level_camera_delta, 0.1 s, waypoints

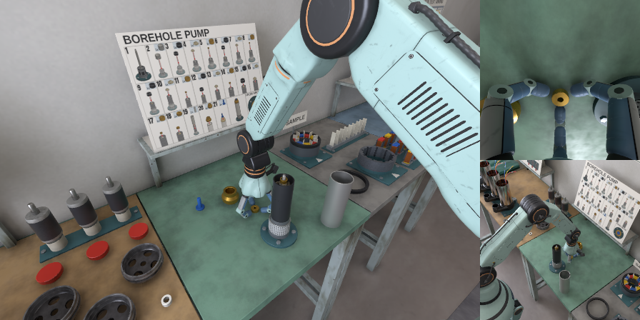R 32 537 527, 0 100 0, 25 0 -97, 36, tips 0 -26 132, 23 13 132, -22 13 132. Base. Camera 1336, -2 55 84, 100 3 0

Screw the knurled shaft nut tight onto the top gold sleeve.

R500500500500500500490t500506500i496498500m504498500 B500500500
